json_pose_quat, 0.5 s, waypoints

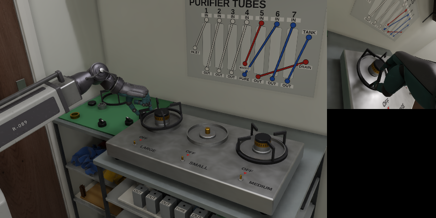R 668 -200 149, 15 -16 -98, 67 -70 22, 16, tips 15 21 122, 15 73 123, 7 32 70, -8 29 65, -16 31 56. Base. Camera -216 -939 706, 73 53 -44, 56 -82 -7
{"arm": {"position": [0.668, -0.200, 0.149], "rotation": [0.103, 0.922, 0.370, 0.042], "gripper": 0.016, "thumb": [0.015, 0.021, 0.122], "index": [0.015, 0.073, 0.123], "middle": [0.007, 0.032, 0.070], "ring": [-0.008, 0.029, 0.065], "little": [-0.016, 0.031, 0.056]}, "base": [0.000, 0.000, 0.000]}

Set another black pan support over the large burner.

{"arm": {"position": [0.671, -0.204, 0.141], "rotation": [0.094, 0.923, 0.371, 0.037], "gripper": 0.001, "thumb": [0.020, 0.062, 0.103], "index": [0.022, 0.030, 0.107], "ring": [-0.008, 0.028, 0.064], "little": [-0.016, 0.031, 0.057]}}
